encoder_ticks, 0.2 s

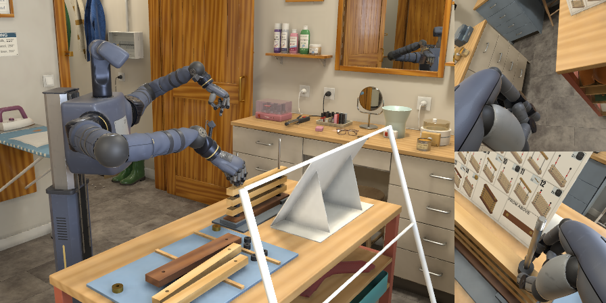R joints 98 56 -98 115 61 -53 88, 568 -154 156, 8 43 -90, 99 -15 1, 6, tips 15 33 124, 15 64 126, 7 44 65, -10 43 57, -22 42 52. L joints 70 97 -42 119 91 -77 23, 423 430 274, 3 0 -100, -100 3 -3, 0, tips 21 -44 80, 17 -47 124, 6 -44 74, -10 -40 66, -22 -39 60. Torso joints 676. Base. Camera 760 -1720 687, -14 96 -26, 99 14 0
3160,2689,933,3357,2744,1443,3044,6,15,33,124,15,64,126,7,44,65,-10,43,57,-22,42,52,2840,3155,1570,3397,3086,1173,2309,0,21,-44,80,17,-47,124,6,-44,74,-10,-40,66,-22,-39,60,676,0,0,2048

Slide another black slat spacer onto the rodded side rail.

3154,2688,930,3357,2735,1446,3049,4,15,33,124,15,64,125,7,44,65,-10,43,57,-22,42,52,2840,3155,1570,3397,3086,1173,2309,0,21,-44,80,17,-49,125,6,-43,75,-10,-40,66,-22,-39,60,676,0,0,2048
